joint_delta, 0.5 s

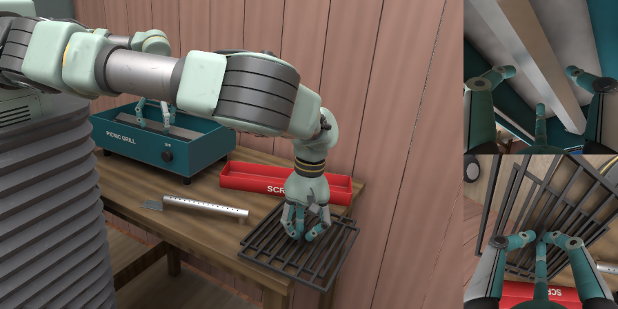R joints 59 89 -85 94 -113 75 78, 327 -591 35, 1 1 -100, 6 100 1, 11, tips 0 -18 146, 10 6 146, -9 6 145. L joints 84 4 -90 77 -130 107 36, 518 -49 123, 0 0 -100, 100 -5 0, 91, tips 0 53 147, 46 -27 147, -46 -27 147. Torso joints 326. Base. Camera -323 -770 510, 80 44 -41, 49 -87 2

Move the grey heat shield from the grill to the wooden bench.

R523522532523483569475516t500497502i509505501m491505501 L486498494492495487497501t500500500i500500500m499500500 B500500500
